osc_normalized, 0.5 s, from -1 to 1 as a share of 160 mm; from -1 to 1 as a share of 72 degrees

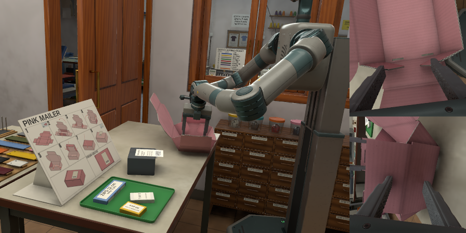R 515 -177 88, 0 86 -51, 1 -51 -86, 60. L 521 102 94, 4 -34 -94, -100 0 -4, 89. Base. Camera 565 1508 535, 4 -97 -24, -100 -5 6

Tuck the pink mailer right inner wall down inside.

[0.003, 0.162, -0.014, 0.004, 0.000, 0.002, 0.02, -0.020, -0.023, -0.051, -0.001, -0.002, -0.001, 0.04, 0.000, 0.000, 0.000]
